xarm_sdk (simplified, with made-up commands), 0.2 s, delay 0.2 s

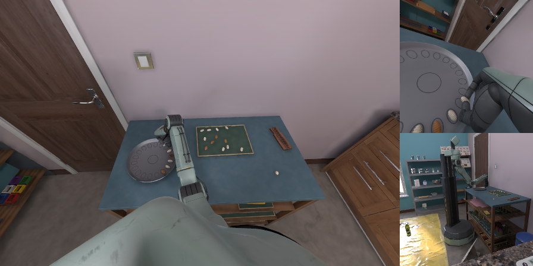R 216 627 851, 3 -10 -99, -30 95 -11, 1, tips 22 40 129, 24 68 131, 8 53 79, -13 51 70. Base. Camera 74 63 1602, 37 53 -76, 82 -58 0
arm.set_servo_cartesian([216.0, 626.9, 851.3, -173.7, 0.0, -162.6])
arm.set_gripper_position(6)
arm.move_thumb(22.4, 40.4, 128.8)
arm.move_index(24.4, 67.8, 131.0)
arm.move_middle(8.5, 52.9, 78.6)
arm.move_ring(-13.5, 50.9, 69.7)
base.move(0.0, 0.0, 0.0)

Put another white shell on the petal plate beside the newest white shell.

arm.set_servo_cartesian([215.6, 627.0, 826.6, -173.9, 0.0, -162.6])
arm.set_gripper_position(0)
arm.move_thumb(22.4, 42.4, 128.3)
arm.move_index(24.9, 65.3, 130.0)
arm.move_middle(8.4, 52.9, 79.1)
arm.move_ring(-13.5, 50.8, 70.0)
